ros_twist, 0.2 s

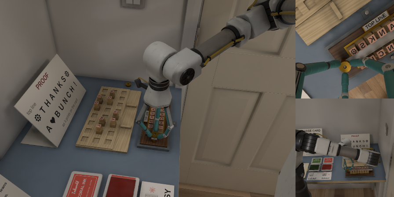R 380 -261 59, -1 0 -100, -66 -75 1, 23, tips 0 -16 200, 16 9 199, -16 10 200. Base. Camera 138 265 691, 36 -68 -64, -86 -50 5

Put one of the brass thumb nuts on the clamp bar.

twist: {linear: {x: 0.001, y: 0.001, z: -0.002}, angular: {x: -0.01, y: -0.04, z: -1.80}}
gripper: {position: 0.006}
thumb: {thumb_x: 0.000, thumb_y: 0.024, thumb_z: -0.009}
index: {index_x: -0.055, index_y: -0.025, index_z: -0.015}
middle: {middle_x: 0.047, middle_y: -0.032, middle_z: -0.017}
cmd_vel: {linear: {x: 0.000, y: 0.000}, angular: {z: 0.00}}
